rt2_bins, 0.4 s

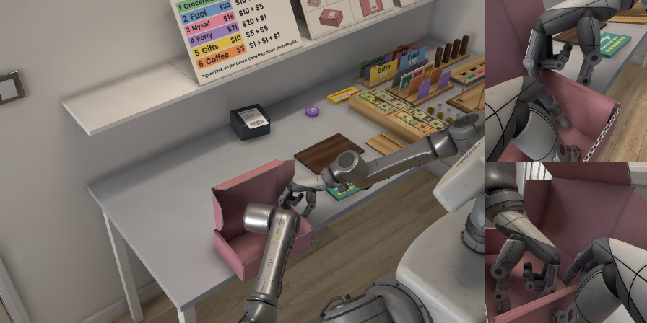R 640 -103 60, -4 46 -89, 79 55 25, 25, tips 14 21 133, 19 78 134, 7 47 77, -11 43 68. L 597 -64 18, -28 -29 -92, -83 55 7, 16, tips 14 -25 134, 17 -68 134, 7 -47 80, -11 -43 71. Base. Camera -199 664 1198, 63 -45 -63, -60 -80 -3

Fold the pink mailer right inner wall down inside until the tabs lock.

0 128 128 128 128 128 128 235 129 131 127 128 128 128 128 128 128 128 128 128 127 121 128 128 128 128 189 128 128 128 128 123 128 128 128 128 128 128 128 128 128 128
